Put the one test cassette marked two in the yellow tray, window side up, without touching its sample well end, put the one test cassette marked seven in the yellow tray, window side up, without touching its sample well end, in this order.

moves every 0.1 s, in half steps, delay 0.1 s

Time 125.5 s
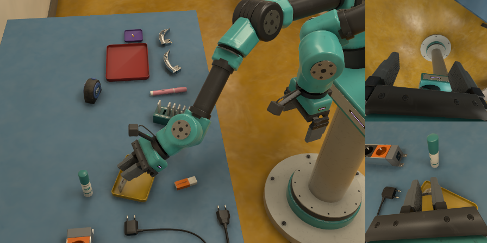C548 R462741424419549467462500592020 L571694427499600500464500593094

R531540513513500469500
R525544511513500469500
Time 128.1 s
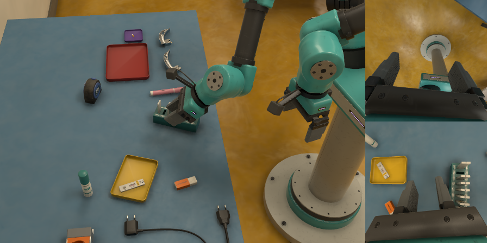C548 R495730471431571511516501599036 L571694427499600500464500593094

R539510569503522500500
R524510545502512499500
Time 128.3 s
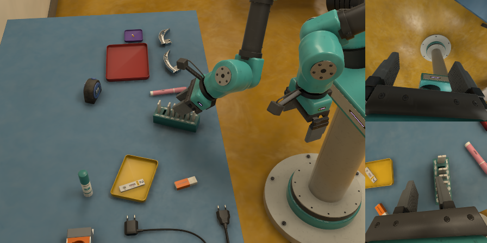C548 R500730480432571518526501597036 L571694427499600500464500593094

R513508523
hold
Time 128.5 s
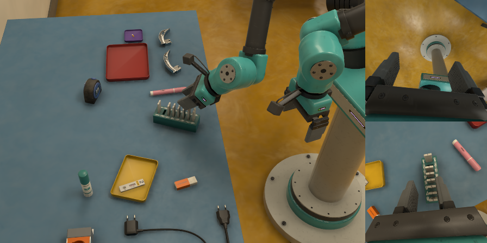C548 R502731484432571520529500596036 L571694427499600500464500593094

hold
hold
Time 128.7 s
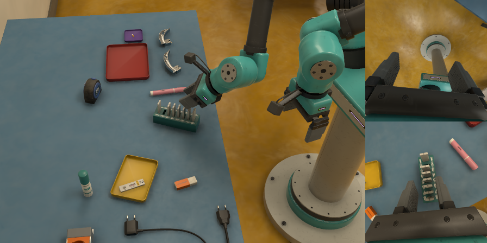C548 R503731484433571521529500596036 L571694427499600500464500593094

R498510501
R498520501
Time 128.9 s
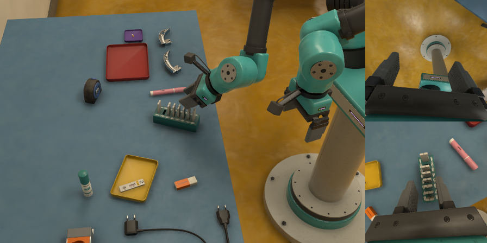C548 R503732484433571521529500596036 L571694427499600500464500593094

R500530500
R501536502
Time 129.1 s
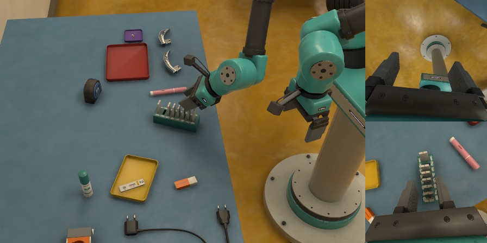C548 R503735484433571521530500596036 L571694427499600500464500593094

R501530502
R500520500
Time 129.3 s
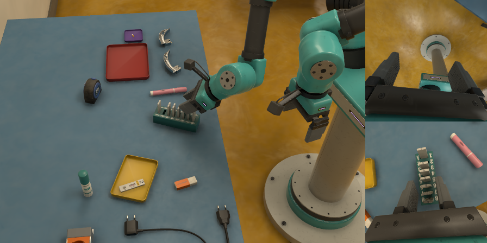C548 R503739485433571521530500596036 L571694427499600500464500593094

hold
hold
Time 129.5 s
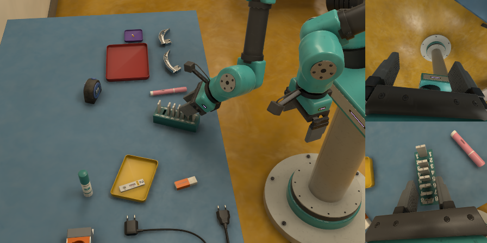C548 R503740485433571521530500596036 L571694427499600500464500593094

hold
R500500500500500500481
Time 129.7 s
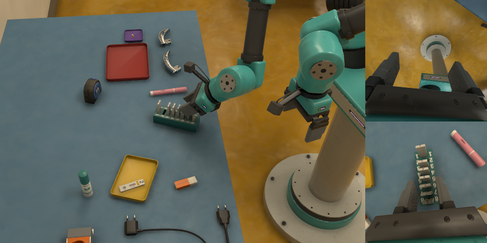C548 R503740485433571521529500596036 L571694427499600500464500593094

hold
hold
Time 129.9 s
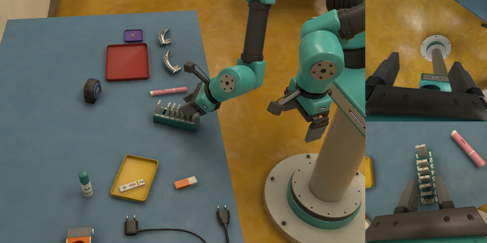C548 R503740485433571521530500596025 L571694427499600500464500593094

hold
hold
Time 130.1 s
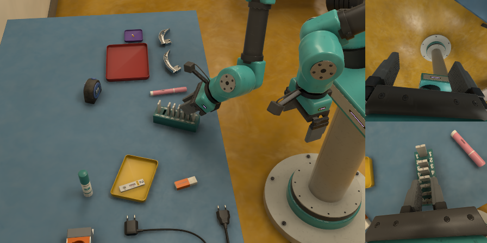C548 R503740485433571521530500596019 L571694427499600500464500593094

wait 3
R500490500
R500476500
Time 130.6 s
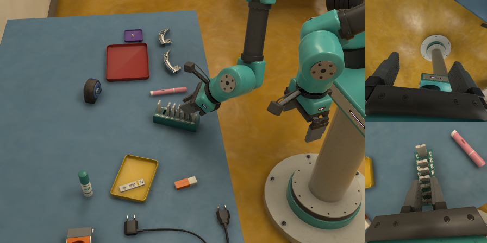C548 R503739485433571521530500596019 L571694427499600500464500593094

R500456500
R499440498
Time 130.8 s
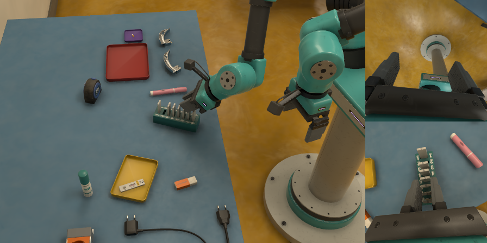C548 R503735485433571521530500596019 L571694427499600500464500593094

R496430495
R491430489
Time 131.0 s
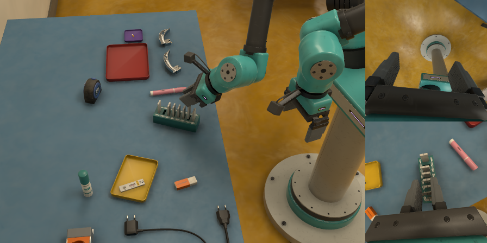C548 R502729484433571521529500596019 L571694427499600500464500593094

R476438471501498502500
R455450449501494502500
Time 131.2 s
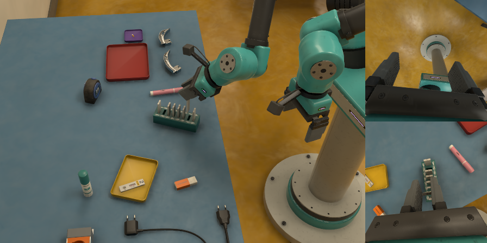C548 R500720481432571520529500596019 L571694427499600500464500593094

R441472432501486504500
R431490419501478507500
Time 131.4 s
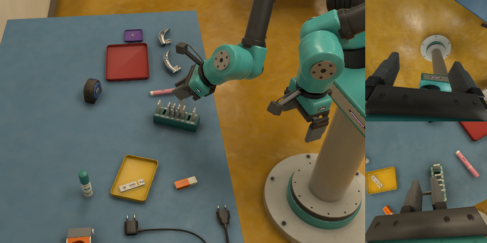C548 R495717477432571519526500596019 L571694427499600500464500593094

R426506413501470507500
R426514413501464507500
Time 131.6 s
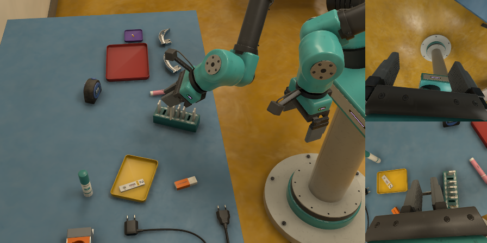C548 R486717465428568510514500599019 L571694427499600500464500593094

R430520415500462510500
R430528415499462511500
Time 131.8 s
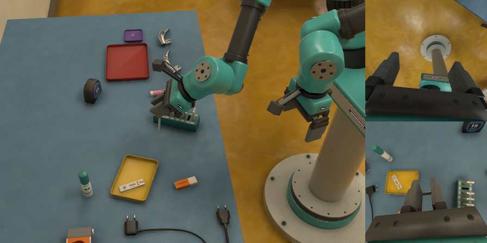C548 R478719456425566501501500600019 L571694427499600500464500593094

R431536417498462510500
R432544421498462510500
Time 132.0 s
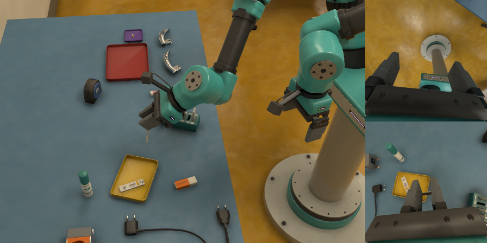C548 R470723447424564490487500599019 L571694427499600500464500593094

R439552426498464510500
R448556437496468508500
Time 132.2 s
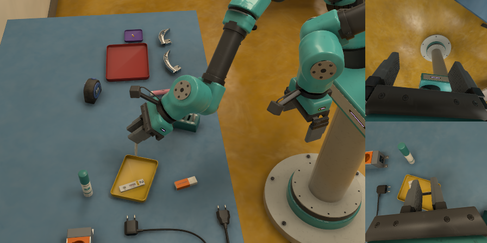C548 R463728439424561480474500597019 L571694427499600500464500593094

R465546454497476505500
R477534472498484504500
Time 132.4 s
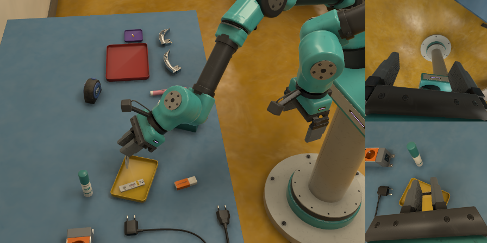C548 R459733434425560472466500594019 L571694427499600500464500593094

R490516488
R496506495
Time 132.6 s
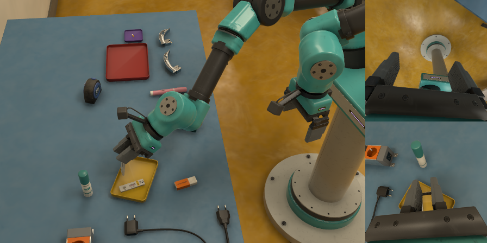C548 R458735433425559470463500593019 L571694427499600500464500593094

hold
R500502500
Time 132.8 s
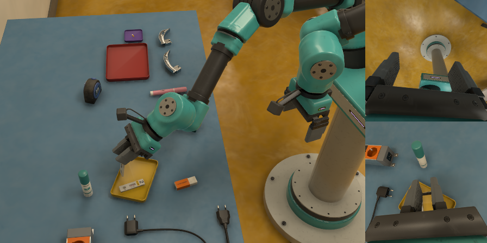C548 R458735432425559470463500593019 L571694427499600500464500593094

R501502502
R503508503498500504500
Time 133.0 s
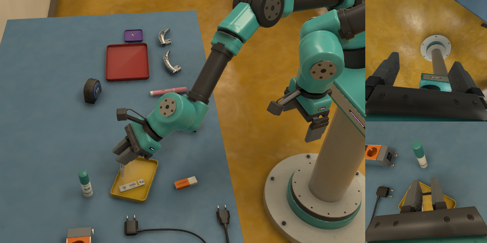C548 R458735432425559470463500593019 L571694427499600500464500593094

R507516502496500511500
R511522504492500519500
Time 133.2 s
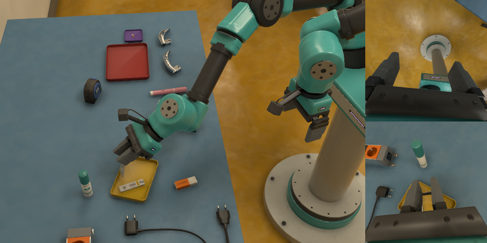C548 R459737433423555469463500593019 L571694427499600500464500593094

R516522507491500520500
R526522512496498508500
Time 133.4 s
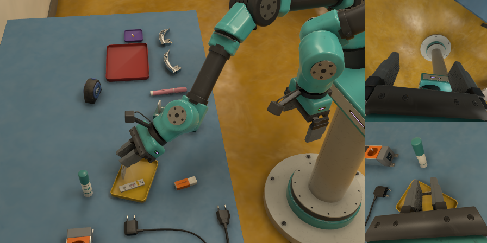C548 R460739433418548468463500593019 L571694427499600500464500593094

R534520513502498493500
R535528515506500479500
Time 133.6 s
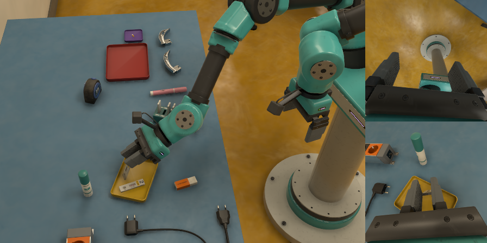C548 R463740434419548467462500593020 L571694427499600500464500593094

R534538513511500473500
R527542511513500469500
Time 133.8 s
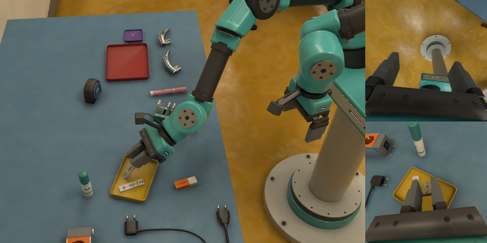C548 R468745436425558469462500593020 L571694427499600500464500593094

R523544509514500470500
R515540506511500478500
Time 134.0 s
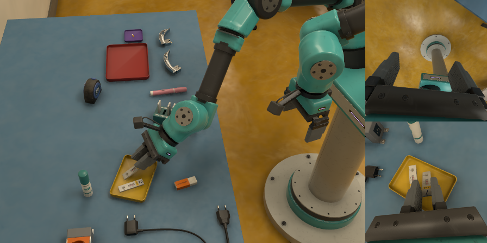C548 R470750437432568472462500592020 L571694427499600500464500593094

R508532504507500484500
R504522502504502489500
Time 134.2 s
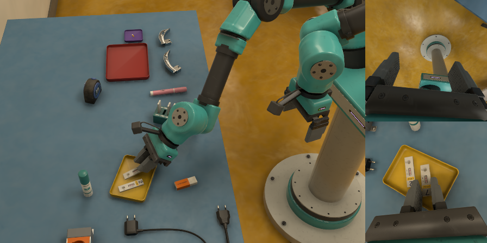C548 R471753438436573474462500592020 L571694427499600500464500593094

R503514500503502495508
R503508500
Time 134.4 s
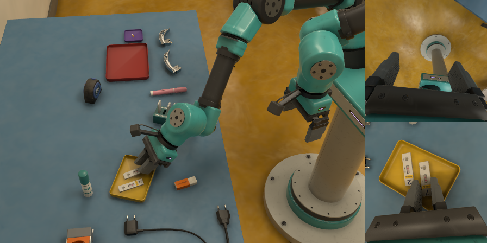C548 R471755438438574475462500593020 L571694427499600500464500593094

R501502502500500500500
R500500500
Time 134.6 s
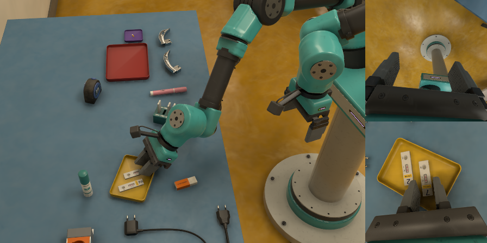C548 R472755438438574475463500593028 L571694427499600500464500593094

hold
hold
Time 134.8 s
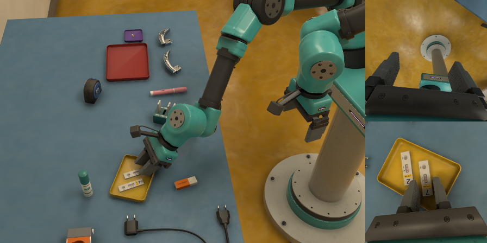C548 R472755438438574475463500593028 L571694427499600500464500593094

hold
R500490500
R501478502
